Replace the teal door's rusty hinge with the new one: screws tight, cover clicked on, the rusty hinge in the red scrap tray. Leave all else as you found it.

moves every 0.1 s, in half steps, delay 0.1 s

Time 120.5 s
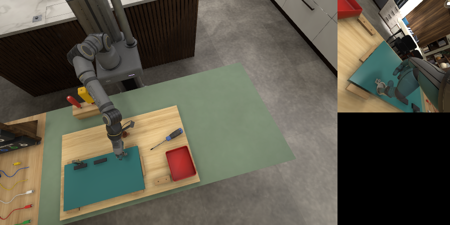C565 R423703294487599499511501401009t515523590i515555592m505536562e383632387

R448502608506420481500
R454548598505426484500
R463582580503438485500
R477594555503458489500
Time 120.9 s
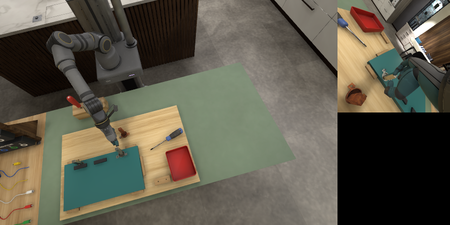C565 R416703309496600499549501413009t515523590i515555592m505536562e363629394

R485588532503476492500
R495568516
R497548508
hold
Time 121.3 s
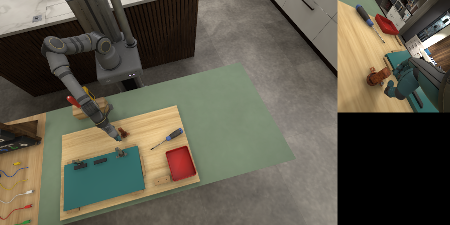C565 R413717315500600500561500421009t515523590i515555592m505536562e357634392

R500512500500498500500
R500504500
hold
hold
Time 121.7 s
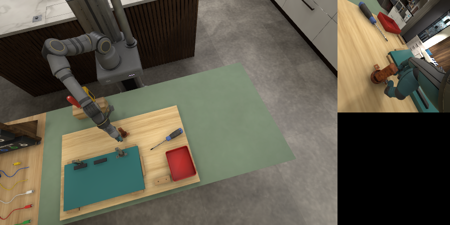C565 R413719315500600500562500421009t515523590i515555592m505536562e357635392

R498508501
R497516499
R497522499
R497524499
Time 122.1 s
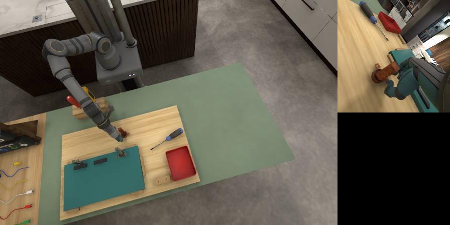C565 R413720315500600500562500421009t515523590i515555592m505536562e357636391

R498520501
R500516500
hold
R500506500
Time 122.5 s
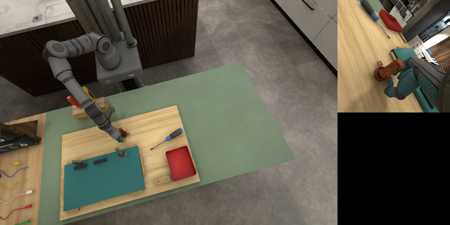C565 R413723315500600500562500421009t515523590i515555592m505536562e358637391

hold
hold
hold
Rt500502500i501497500
Rt500505500i501495500
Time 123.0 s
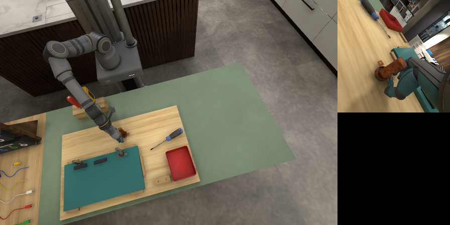C565 R413724315500600500562500421009t515524590i515555592m505536562e358637390

hold
Ri500495500
Ri500495500
Rt500501500i501495500
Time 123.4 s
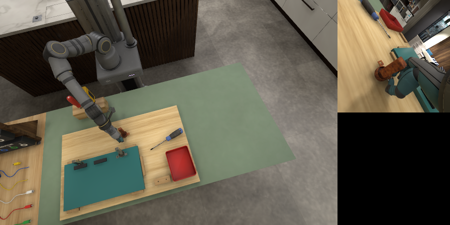C565 R413724315500600500562500421002t515528590i515549592m505536562e358637390

Rt500502500i501495500
Rt500499500i500499500
Rt500502499i500498498m500500499
Rt500503498i500497497m500500497
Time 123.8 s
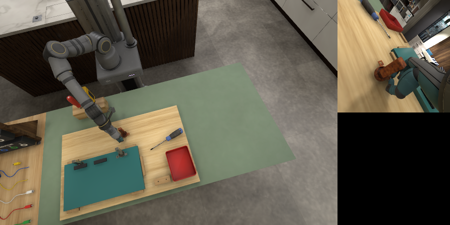C565 R413723315500600500562500421001t515528590i516546592m505536562e358637390

Rt500505498i500496498
R500496500m500500497
R500492500t500503499m500500497
R500486500t501502499i501498499
